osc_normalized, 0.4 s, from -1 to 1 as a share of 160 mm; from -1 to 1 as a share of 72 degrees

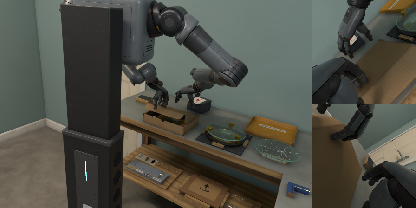R 495 -214 113, 32 6 -95, 23 96 14, 88, tips 17 -6 124, 28 98 125, 6 99 124, -17 99 121. L 349 -108 126, -5 3 -100, -93 37 6, 50, tips 17 -14 124, 27 -80 125, 6 -80 125, -16 -80 121. Base. Camera -837 -493 622, 88 30 -36, 35 -93 7

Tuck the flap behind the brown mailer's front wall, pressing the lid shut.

[0.285, 0.115, -0.208, -0.080, -0.036, -0.065, -0.83, 0.000, 0.000, 0.000, 0.000, 0.000, 0.000, 0.000, 0.000, 0.000, 0.000, 0.000, 0.000, 0.000, 0.000, 0.000, 0.000, 0.000, 0.000, -0.03, 0.000, 0.000, 0.000, 0.000, 0.000, 0.000, 0.000, 0.000, 0.000, 0.000, 0.000, 0.000, 0.000, 0.000, 0.000]
